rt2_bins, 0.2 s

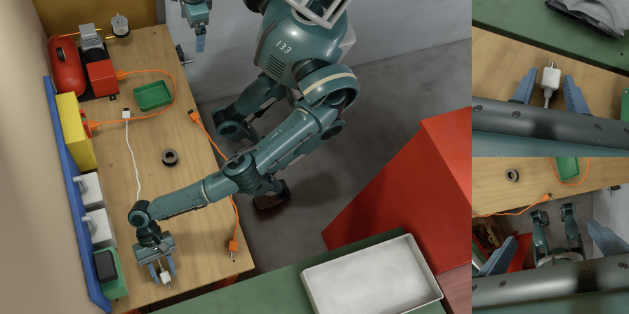R 351 -34 1180, 0 0 -100, 0 -100 0, 110. L 593 467 776, -7 71 -70, 100 9 -1, 41. Base. Camera 612 732 2099, -24 -38 -90, -93 35 10

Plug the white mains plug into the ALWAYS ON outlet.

0 128 128 128 128 128 128 0 128 128 128 128 128 128 248 128 128 128
